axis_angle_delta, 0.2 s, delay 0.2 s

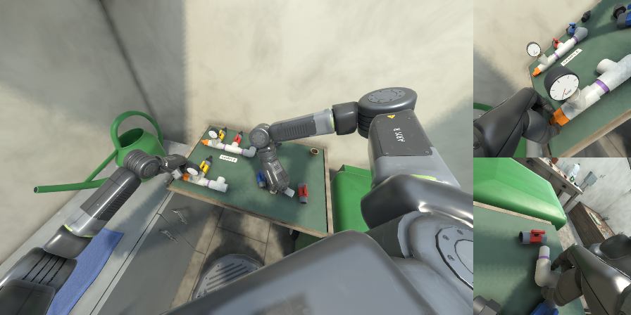R 307 -280 54, 0 0 -100, -97 -23 0, 20, tips 15 21 124, 15 68 126, 7 44 64, -10 41 58, -21 41 52. L 497 51 40, 0 0 -100, -75 66 0, 6, tips 15 -31 124, 16 -59 126, 6 -45 62, -10 -43 56, -22 -41 51. Base. Head -20 49. Camera 66 -28 599, 61 -23 -76, -35 -94 0

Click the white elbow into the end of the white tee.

right position: 0.4 1.3 3.1; rotation: -0.01 0.01 -1.00 21.1; gripper: 0.5; thumb: 0.0 1.0 -0.2; index: 0.1 -0.8 -0.1; middle: 0.0 0.1 -0.1; ring: -0.1 0.1 -0.1; little: 0.0 0.0 0.0
left position: 0.0 0.0 -0.1; gripper: 0.0; thumb: 0.2 -1.7 -0.6; index: 0.3 1.7 -0.6; middle: 0.0 0.0 0.0; ring: 0.0 0.0 0.0; little: 0.0 0.0 0.0
